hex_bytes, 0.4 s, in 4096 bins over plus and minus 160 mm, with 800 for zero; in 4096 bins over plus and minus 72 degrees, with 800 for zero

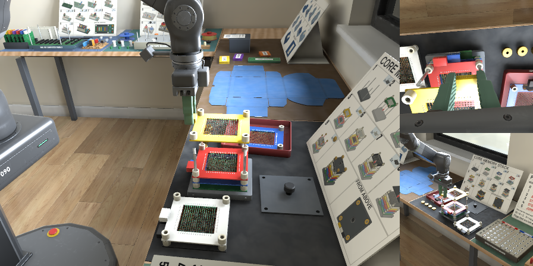R -36 336 660, 0 100 1, 13 -1 99, 27. Base. Camera 1241, -2 50 86, 100 4 0

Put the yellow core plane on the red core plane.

80080B8FD8007F67F2FFF800800800
